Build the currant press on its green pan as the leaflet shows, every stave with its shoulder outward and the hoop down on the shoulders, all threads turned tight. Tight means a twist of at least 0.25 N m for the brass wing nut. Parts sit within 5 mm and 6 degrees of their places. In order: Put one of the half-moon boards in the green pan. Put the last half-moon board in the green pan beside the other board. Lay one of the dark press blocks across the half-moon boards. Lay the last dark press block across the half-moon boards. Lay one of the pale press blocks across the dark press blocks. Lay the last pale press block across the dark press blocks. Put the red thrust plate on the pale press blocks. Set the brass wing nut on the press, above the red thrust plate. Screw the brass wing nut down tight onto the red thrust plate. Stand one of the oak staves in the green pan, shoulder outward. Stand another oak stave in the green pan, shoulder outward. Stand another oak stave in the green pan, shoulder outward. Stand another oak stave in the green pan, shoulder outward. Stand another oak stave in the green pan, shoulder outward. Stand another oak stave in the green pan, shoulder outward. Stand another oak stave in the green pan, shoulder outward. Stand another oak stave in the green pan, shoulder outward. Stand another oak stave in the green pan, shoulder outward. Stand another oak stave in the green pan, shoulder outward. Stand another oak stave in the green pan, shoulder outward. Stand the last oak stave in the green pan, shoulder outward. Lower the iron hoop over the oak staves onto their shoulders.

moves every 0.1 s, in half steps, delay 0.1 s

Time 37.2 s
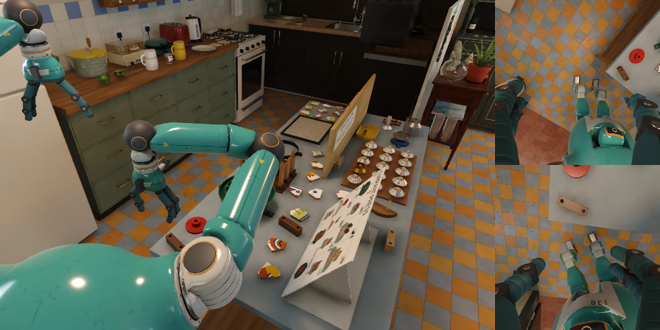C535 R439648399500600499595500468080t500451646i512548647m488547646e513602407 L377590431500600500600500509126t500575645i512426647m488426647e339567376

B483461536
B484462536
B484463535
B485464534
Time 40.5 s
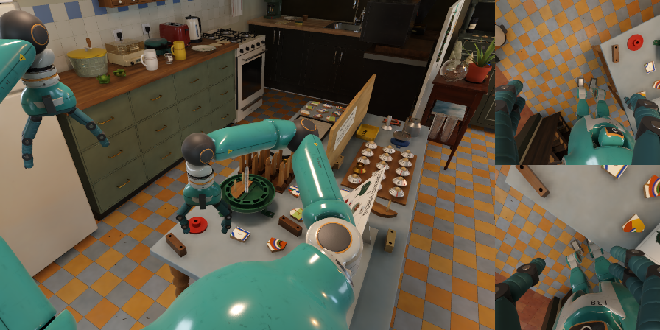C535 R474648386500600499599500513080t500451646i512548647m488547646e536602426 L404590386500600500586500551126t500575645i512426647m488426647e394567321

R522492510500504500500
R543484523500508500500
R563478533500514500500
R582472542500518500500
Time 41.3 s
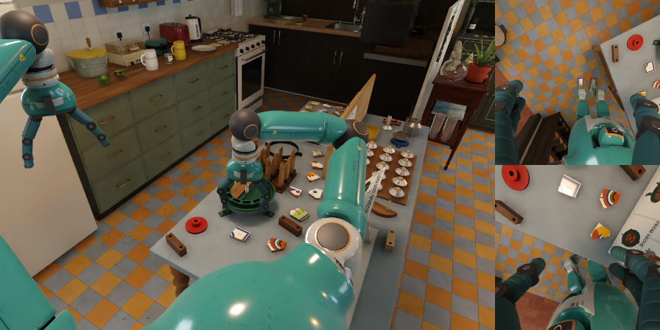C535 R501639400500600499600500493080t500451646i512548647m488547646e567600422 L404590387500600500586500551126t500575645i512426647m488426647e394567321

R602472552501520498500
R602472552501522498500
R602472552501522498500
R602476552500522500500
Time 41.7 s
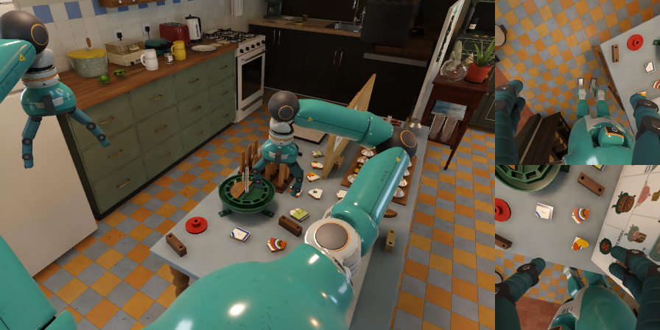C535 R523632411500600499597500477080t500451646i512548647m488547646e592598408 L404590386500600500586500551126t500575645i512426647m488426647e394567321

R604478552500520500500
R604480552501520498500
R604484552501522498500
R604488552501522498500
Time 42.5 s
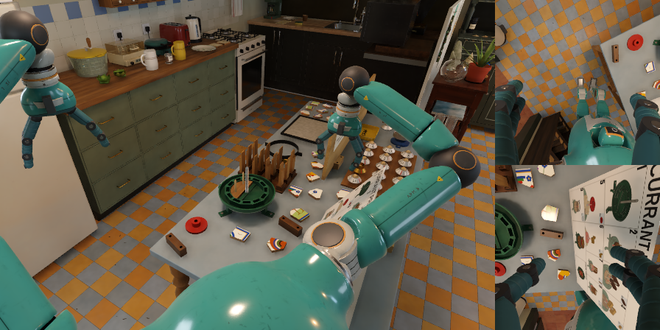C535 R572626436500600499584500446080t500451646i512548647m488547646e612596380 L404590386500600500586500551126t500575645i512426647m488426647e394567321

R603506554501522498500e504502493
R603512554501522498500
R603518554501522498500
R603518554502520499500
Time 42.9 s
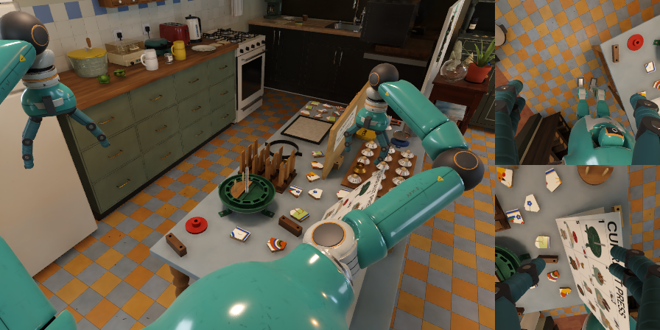C535 R592627446500600499575500434080t500451646i512548647m488547646e613596380 L404590387500600500586500551126t500575645i512426647m488426647e394567321

R601520556502520499500
R601524556502522499500
R595534554501522498500
R582556546501518498500
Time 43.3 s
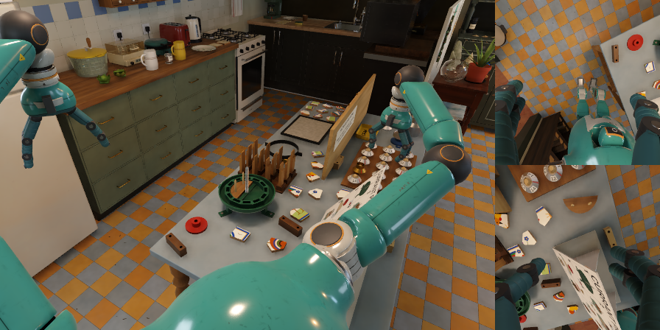C535 R615632457499600500563500423080t500451646i512548647m488547646e610597385 L404590386500600500586500551126t500575645i512426647m488426647e394567321

R564580539501514498500
R538598526502508499500
R516612515
R505616505
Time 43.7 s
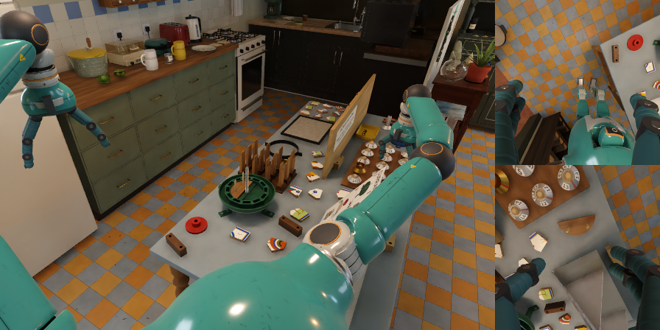C535 R627650464500600500556500417080t500451646i512548647m488547646e607600393 L404590387500600500586500551126t500575645i512426647m488426647e394567321

R499614502
R498602501
R498584501
R500558500
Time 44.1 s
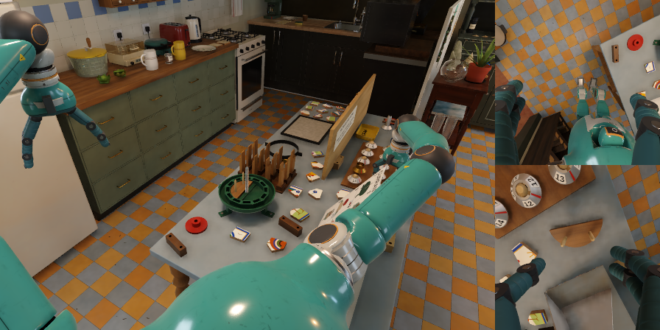C535 R627674464500600500556500417080t500451646i512548647m488547646e607602393 L404590387500600500586500551126t500575645i512426647m488426647e394567321

R500536500
hold
R498504499
hold
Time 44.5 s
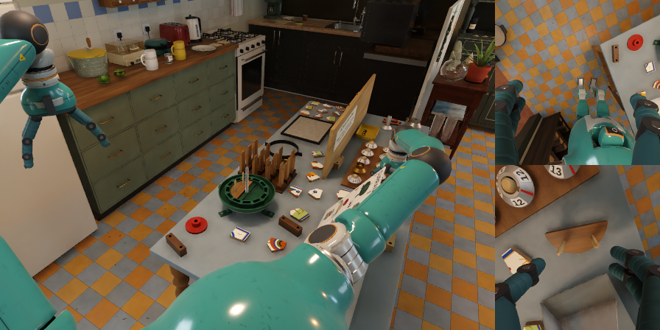C535 R627681464500600500556500417080t500451646i512548647m488547646e607604394 L404590387500600500586500551126t500575645i512426647m488426647e394567321

hold
R501510502
R501522502498500499500
R502536501
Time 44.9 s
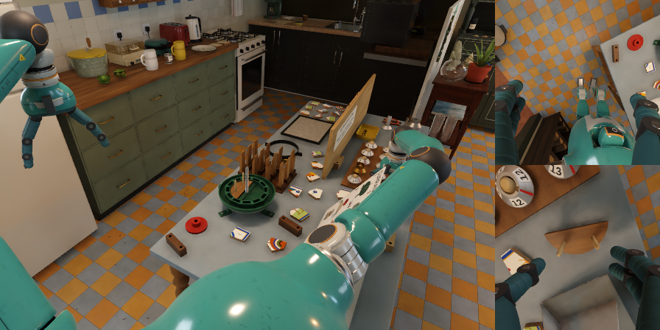C535 R627682464500600500556500417080t500451646i512548647m488547646e607604394 L404590386500600500586500551126t500575645i512426647m488426647e394567321

R502544501
R500538500
R500528500
R500514500
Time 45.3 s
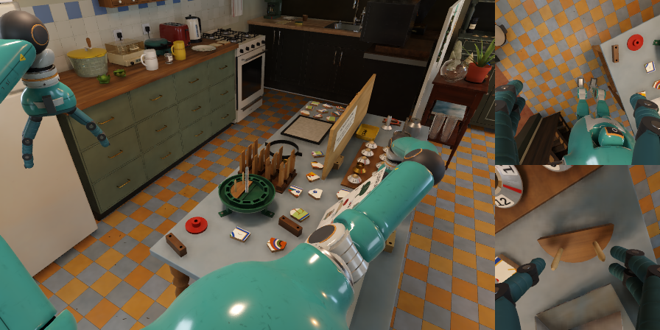C535 R627691464500600499557499418080t500451646i512548647m488547646e606608397 L404590387500600500586500551126t500575645i512426647m488426647e394567321

R500504500
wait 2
Rt500509500i500493500m500494501
R500500500t500511500i500489500
Rm500495500
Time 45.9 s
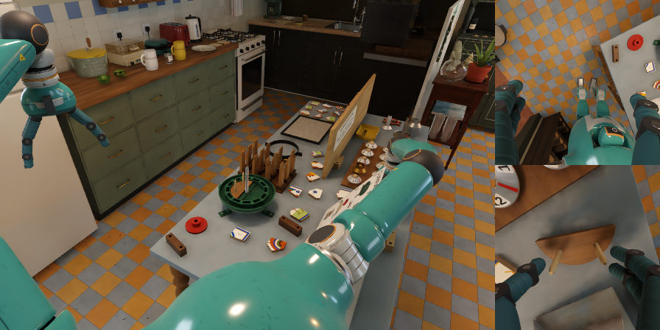C535 R627691464500600499556499417077t500453646i512547647m488546646e606608397 L404590387500600500586500551126t500575645i512426647m488426647e394567321

Rt500504500i500495500m500495500
Rt500502500i500497500m500495500
Rt500503500m500498500
Rt500511498i500492499m500494499
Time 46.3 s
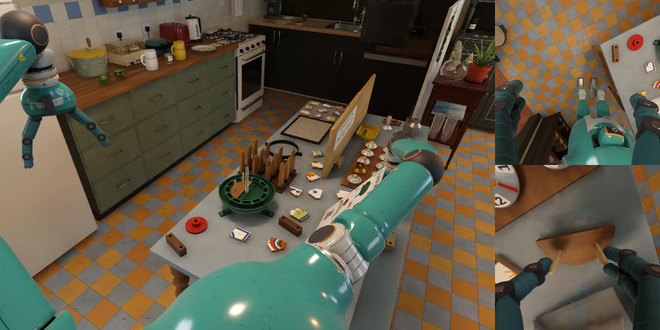C535 R627691464500600499556499417061t500461646i512539647m488539647e606608397 L404590387500600500586500551126t500575645i512426647m488426647e394567321

R500498500t500517496i500486497m500489498
R500488500t500514497i500487498m500492499
R500470500t500510498i500487498
R496444501500498500500t500505500i500489499m500501501
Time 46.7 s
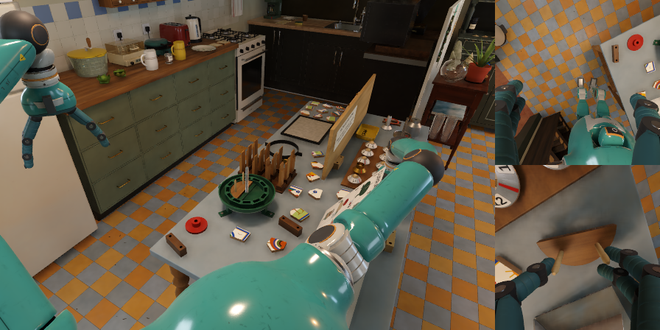C535 R627690464500600499556499417053t500465645i512540647m488531645e606607397 L404590387500600500586500551126t500575645i512426647m488426647e394567321

R487426502500494500500t500503500i500490499m500503501
R462426508500482500500t500502500i500492499m500504500
R432438514500468500500m500504500
R405456521500456500500t500502500i500494500m500504500
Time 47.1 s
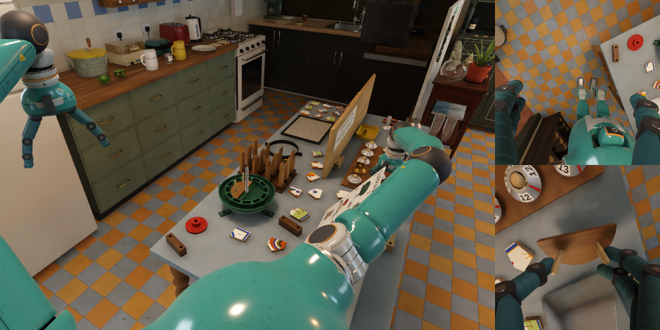C535 R622675465500600500564500423056t500463645i512540647m488533646e607602393 L404590386500600500586500551126t500575645i512426647m488426647e394567321

R388470526498448499500t500502500
R380476528498446499500i500495500
R379476524499446502500t500502500
R379480517499444502500m500501500
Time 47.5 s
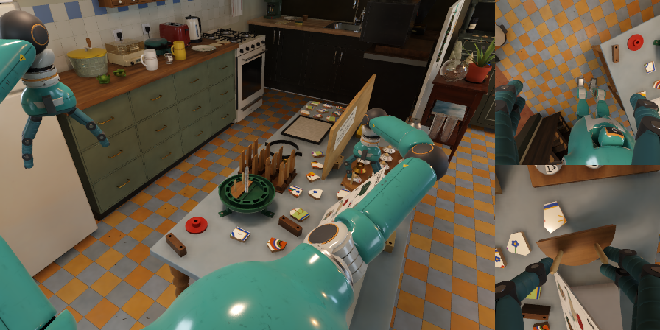C535 R597668471501600499588499453058t500462646i512539647m488536646e604604398 L404590387500600500586500551126t500575645i512426647m488426647e394567321

R378486513500444500500
R376490506502444501500t500503499i500495499
R377494500502444501500t500504499i500494499m500499500
R377498494500442500500e465510536
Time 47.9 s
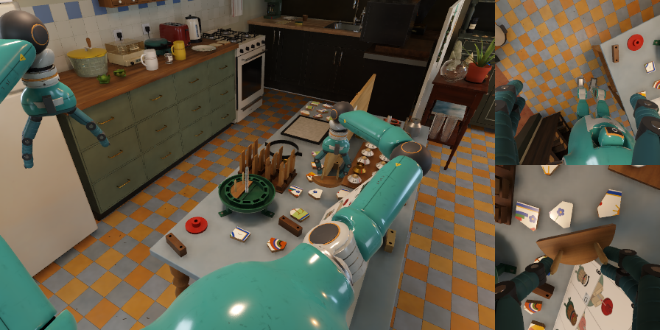C535 R574665473501600500599499489059t500462646i512539647m488537646e600606403 L404590387500600500586500551126t500575645i512426647m488426647e394567321

R376500491499442502500e460508537
R377502488499444502500
R378506484500444500500
R379508480500444500500
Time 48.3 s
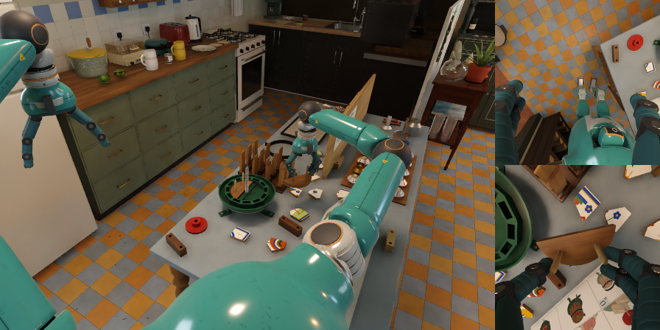C535 R547665471500600500595500532058t500462645i512539647m488536646e591608411 L404590386500600500586500551126t500575645i512426647m488426647e394567321

R379508478499446502500i500495500m500501500
R391510479500452500500t500503500
R409510482500458500500
R437506486499470502500
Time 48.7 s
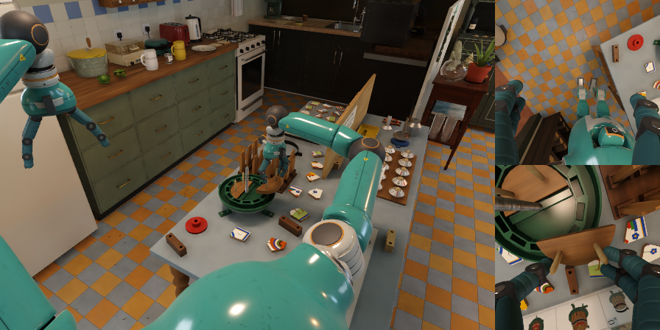C535 R521667467501600500574500567059t500462645i512539647m488536646e579613420 L404590387500600500586500551126t500575645i512426647m488426647e394567321

R463504491499484502500t500504499i500494499e476498510
R483500495500492500500m500499500
hold
hold
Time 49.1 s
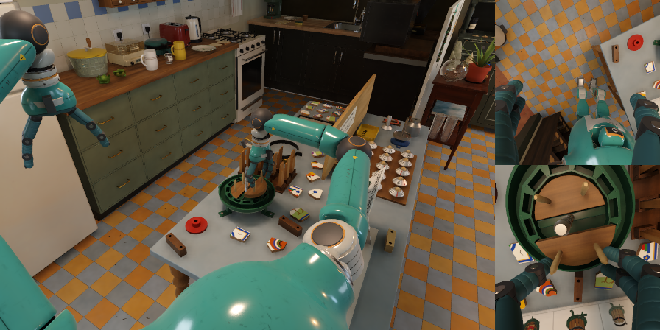C535 R511668465500600500563500578059t500462645i512539647m488536646e573613423 L404590386500600500586500551126t500575645i512426647m488426647e394567321

Rt500504500
R499502502
R495504503
R491506504500502500500
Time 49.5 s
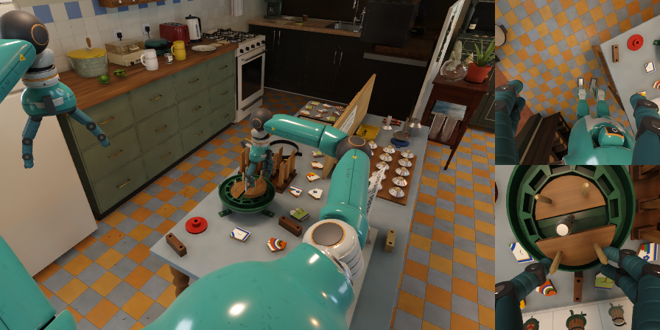C535 R511668465500600500563500578058t500462645i512539647m488536646e573613423 L404590387500600500586500551126t500575645i512426647m488426647e394567321

R488510505i500495500m500501501
R486512506t500503500
R491514504m500501500
R496516501
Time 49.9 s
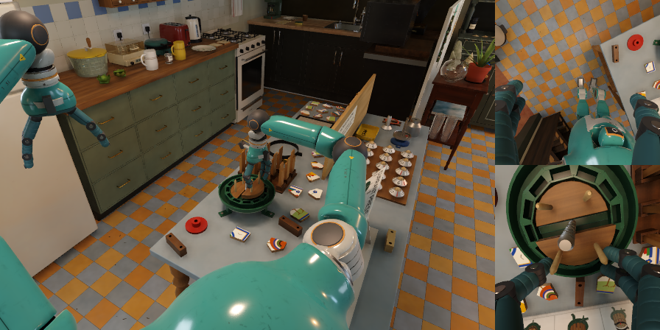C535 R509670466500600500564500577059t500462646i512539647m488537647e570614424 L404590387500600500586500551126t500575645i512426647m488426647e394567321

R500516500t500504499m500499499
R502516499i500494499
R502516499m500499500
R502514501t500504500
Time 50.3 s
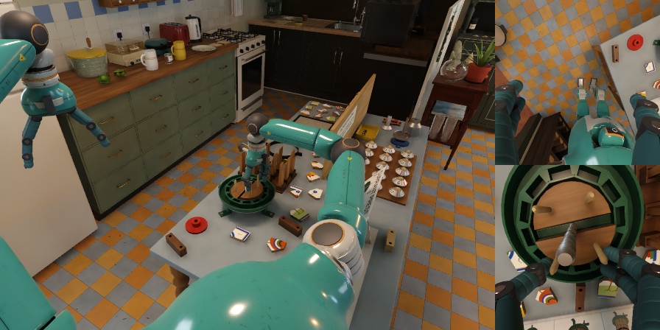C535 R508674466500600500564500577058t500462645i512539647m488536646e570616424 L404590387500600500586500551126t500575645i512426647m488426647e394567321

R500514500i500495499
R498512501m500501500
R498508501
Rt500503500
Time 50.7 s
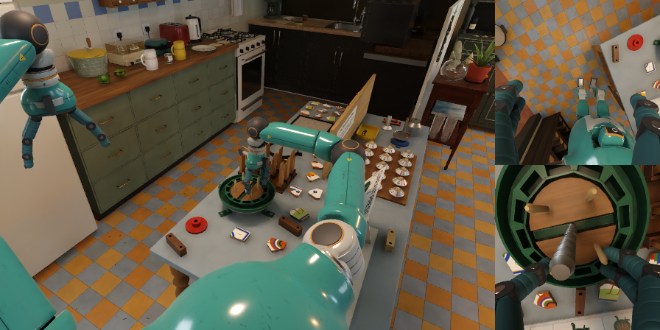C535 R508677466500600500564500577058t500462646i512539647m488536646e570617424 L404590387500600500586500551126t500575645i512426647m488426647e394567321

Ri500495500
hold
Rt500502500i500496500
R500500500t500501500i500499500
Rt500499500i500501500m500501500
Rt500498500i500502500m500502500
Rt500496500i500503500m500504500
R500498500t500495500i500504500m500505500
Rt500488500i500512500m500512500
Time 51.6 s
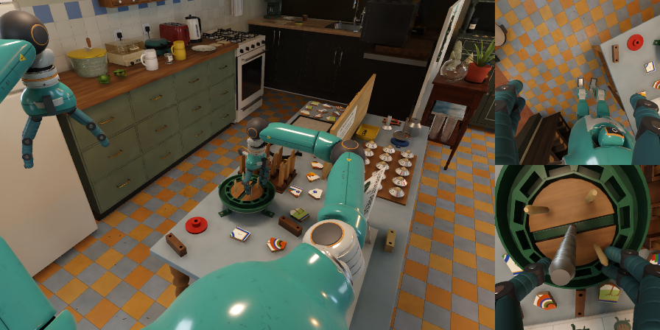C535 R508677466500600500564500577064t500459646i512541647m488539646e570617424 L404590387500600500586500551126t500575645i512426647m488426647e394567321

R500488500t500481500i500519500m500519500
R501476498500502500500t500482500m500518500
R495460496500506500500m500512500
R484452489500510500500
